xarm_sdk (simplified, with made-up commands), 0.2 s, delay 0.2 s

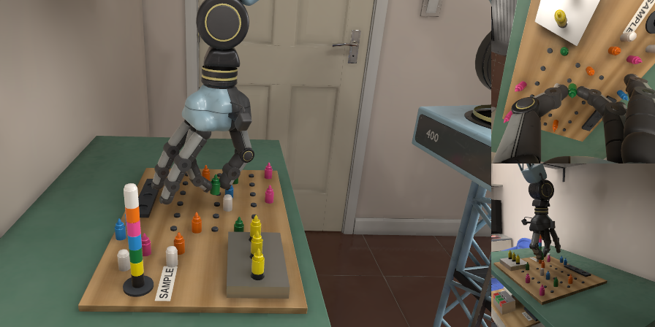R 579 -95 98, 4 0 -100, 97 24 4, 13, tips 0 -21 175, 30 99 175, 0 16 177, -30 97 175. Camera 679 599 425, -20 -90 -39, -98 21 3
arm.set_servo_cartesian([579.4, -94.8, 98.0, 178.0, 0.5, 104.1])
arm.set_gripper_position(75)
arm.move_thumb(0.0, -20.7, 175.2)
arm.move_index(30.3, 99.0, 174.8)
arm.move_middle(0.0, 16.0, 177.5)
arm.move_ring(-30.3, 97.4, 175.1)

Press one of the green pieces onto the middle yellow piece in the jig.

arm.set_servo_cartesian([553.1, -2.4, 113.4, 178.2, 0.1, 101.6])
arm.set_gripper_position(3)
arm.move_thumb(0.0, -12.8, 173.3)
arm.move_index(30.3, 98.1, 175.3)
arm.move_middle(0.0, 6.8, 174.1)
arm.move_ring(-30.3, 94.2, 176.7)
